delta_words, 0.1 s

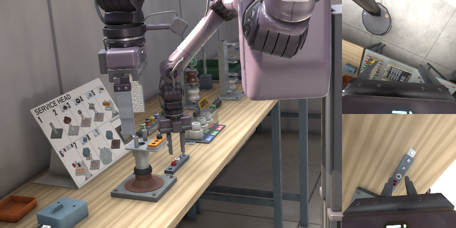R -36 712 1848, 0 100 0, 98 0 20, 32. L -85 283 906, 0 100 0, -9 0 -100, 110. Base. Camera 1590, -2 30 95, 100 8 0

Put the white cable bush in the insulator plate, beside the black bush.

R down 9 near 1 L left 1 B500500500
